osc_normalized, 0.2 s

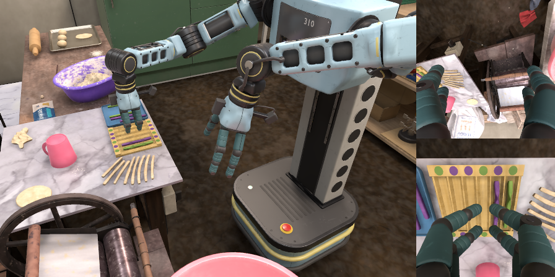R 570 -212 662, 1 0 -100, 8 100 0, 9, tips 19 -13 131, 19 13 131, -19 13 131, -19 -13 131. L 471 172 800, 31 -13 -94, 38 92 0, 112, tips 19 66 131, 19 -66 131, -19 -66 131, -19 66 131. Base. Camera 749 654 1259, -37 -70 -61, -88 47 -1

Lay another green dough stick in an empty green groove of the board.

[-0.012, -0.282, 0.000, 0.000, 0.000, 0.000, 0.83, 0.000, 0.000, 0.000, 0.000, 0.000, 0.000, 0.000, 0.000, 0.000, 0.000, 0.000, 0.000, 0.000, 0.000, 0.000, 0.000, 0.000, 0.000, -1.00, 0.000, 0.000, 0.000, 0.000, 0.000, 0.000, 0.000, 0.000, 0.000, 0.000, 0.000, 0.000, 0.000, 0.000, 0.000]
